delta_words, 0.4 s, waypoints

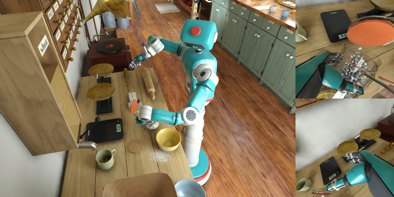R -99 541 922, -45 48 -75, -71 32 63, 63, tips 10 -8 81, 14 69 82, 3 70 83, -8 70 80, -19 69 68. L -59 738 732, 34 56 76, 75 -64 14, 63, tips 10 9 81, 14 -73 80, 2 -72 83, -9 -70 81, -18 -63 70. Camera 890, -3 64 77, 100 5 0

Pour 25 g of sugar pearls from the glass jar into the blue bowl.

R right 0 L right 23 up 17 near 1 tipaway 9 ccw 8 tipright 7 close 7t498460497i500527504m502521500r501512502l500502501
